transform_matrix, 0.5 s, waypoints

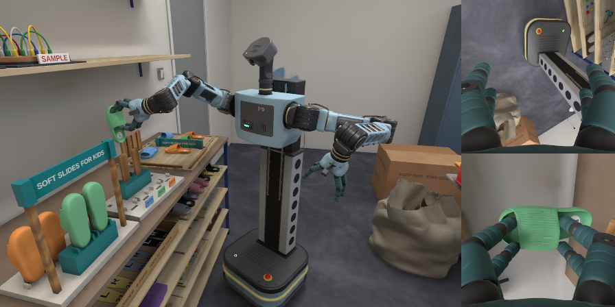R 641 -234 346, 38 -85 -35, -16 32 -94, 50, tips 19 -33 131, 19 33 131, -19 33 131, -19 -33 131. L 243 414 137, -13 -37 -92, 6 -93 36, 112, tips 19 66 131, 19 -66 131, -19 -66 131, -19 66 131. Base. Camera 1074 782 594, -66 -66 -37, -70 71 -2
right matrix: -0.911 -0.155 0.382 0.641 -0.413 0.318 -0.853 -0.234 0.011 -0.935 -0.354 0.346; gripper: 0.050; thumb: 0.019 -0.033 0.131; index: 0.019 0.033 0.131; middle: -0.019 0.033 0.131; ring: -0.019 -0.033 0.131
left matrix: 0.989 0.064 -0.135 0.243 0.011 -0.931 -0.366 0.414 -0.149 0.360 -0.921 0.137; gripper: 0.112; thumb: 0.019 0.066 0.131; index: 0.019 -0.066 0.131; middle: -0.019 -0.066 0.131; ring: -0.019 0.066 0.131
base: 0.000 0.000 0.000

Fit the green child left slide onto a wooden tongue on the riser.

right matrix: -0.907 -0.102 0.409 0.654 -0.421 0.226 -0.878 -0.219 -0.003 -0.969 -0.248 0.253; gripper: 0.035; thumb: 0.019 -0.032 0.131; index: 0.019 0.031 0.131; middle: -0.019 0.031 0.131; ring: -0.019 -0.031 0.131
left matrix: 0.989 0.065 -0.135 0.242 0.011 -0.930 -0.367 0.414 -0.149 0.361 -0.921 0.137
